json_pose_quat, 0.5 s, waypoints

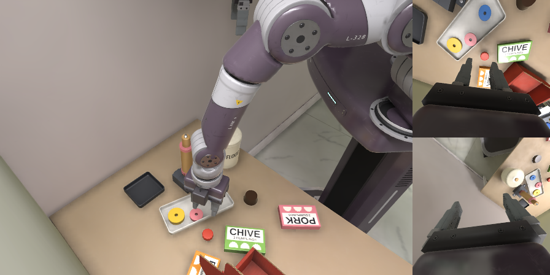R 333 -245 406, 0 0 -100, 0 100 0, 94. L 455 203 132, 0 0 -100, -89 46 -1, 41. Base. Camera 488 588 783, -5 -69 -72, -100 6 1
{"right": {"position": [0.333, -0.245, 0.406], "rotation": [0.001, 0.000, -1.000, 0.000], "gripper": 0.094}, "left": {"position": [0.455, 0.203, 0.132], "rotation": [0.001, -0.519, 0.855, -0.003], "gripper": 0.041}, "base": [0.000, 0.000, 0.000]}

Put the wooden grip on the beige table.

{"right": {"rotation": [0.001, 0.000, -1.000, -0.001]}, "left": {"position": [0.466, 0.157, 0.189], "rotation": [0.003, -0.254, 0.967, -0.001]}}
